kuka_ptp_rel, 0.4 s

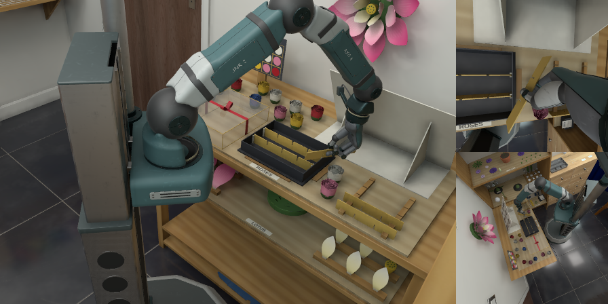R joints -14 46 90 51 16, 527 144 107, -69 0 -72, 72 -5 -69, 0, tips 36 53 117, 21 47 121, 6 33 87. Torso joints 636. Base. Camera 38 -822 859, 15 79 -59, 99 -15 5

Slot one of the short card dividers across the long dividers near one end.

PTP_REL {A1 -5.85, A2 -1.25, A3 2.45, A4 -1.42, A5 -11.19}
